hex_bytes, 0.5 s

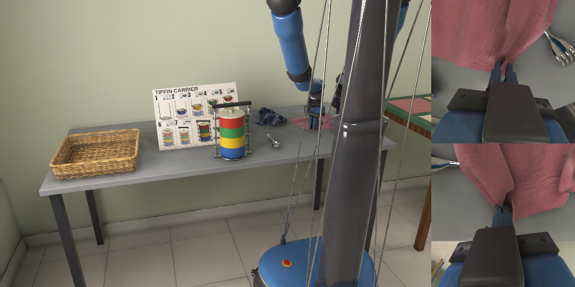R 654 699 1783, -1 100 0, -39 0 92, 2. L 487 701 1691, 0 100 0, 62 0 -78, 13. Base. Camera 715, -2 42 91, 100 4 0

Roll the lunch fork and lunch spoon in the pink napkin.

800800800800800800F677FD7E47FF7F780C801F0D800800800
